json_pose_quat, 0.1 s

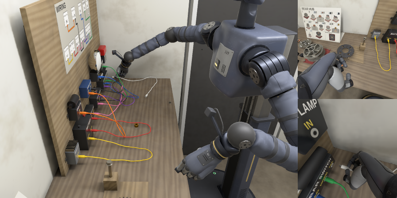R 555 -660 40, 54 14 -83, -19 -94 -27, 0, tips 17 39 105, 18 60 108, 7 45 63, -10 43 56, -22 42 51. L 382 359 191, 4 -53 -84, -92 -34 17, 10, tips 18 -29 107, 17 -65 108, 7 -43 74, -10 -40 66, -21 -39 59. Base. Camera 621 894 781, -17 -84 -51, -98 19 1
{"right": {"position": [0.555, -0.660, 0.040], "rotation": [0.108, -0.949, 0.129, -0.268], "gripper": 0.000, "thumb": [0.017, 0.039, 0.105], "index": [0.018, 0.060, 0.108], "middle": [0.007, 0.045, 0.063], "ring": [-0.010, 0.043, 0.056], "little": [-0.022, 0.042, 0.051]}, "left": {"position": [0.382, 0.359, 0.191], "rotation": [0.221, 0.801, -0.530, 0.170], "gripper": 0.010, "thumb": [0.018, -0.029, 0.107], "index": [0.017, -0.065, 0.108], "middle": [0.007, -0.043, 0.074], "ring": [-0.010, -0.040, 0.066], "little": [-0.021, -0.039, 0.059]}, "base": [0.000, 0.000, 0.000]}

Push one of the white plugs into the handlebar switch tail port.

{"right": {"position": [0.563, -0.659, 0.038], "rotation": [0.111, -0.948, 0.125, -0.271], "thumb": [0.020, 0.050, 0.099], "index": [0.019, 0.049, 0.102], "middle": [0.007, 0.044, 0.064], "ring": [-0.011, 0.042, 0.056], "little": [-0.021, 0.041, 0.051]}, "left": {"thumb": [0.018, -0.028, 0.106], "ring": [-0.010, -0.041, 0.067], "little": [-0.021, -0.039, 0.060]}}
